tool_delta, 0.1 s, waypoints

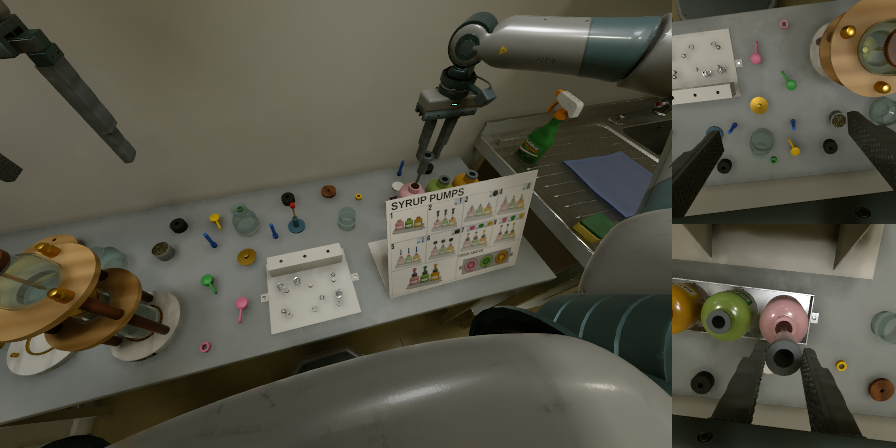R 254 426 530, 0 100 0, -98 0 -21, 36. L -354 208 247, 0 100 0, -97 0 -26, 128. Base. Head -15 55. Camera 1488, 0 82 57, 100 0 0

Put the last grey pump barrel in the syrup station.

R500500540500501500495 L500500500500500500500 B500500500 E496499
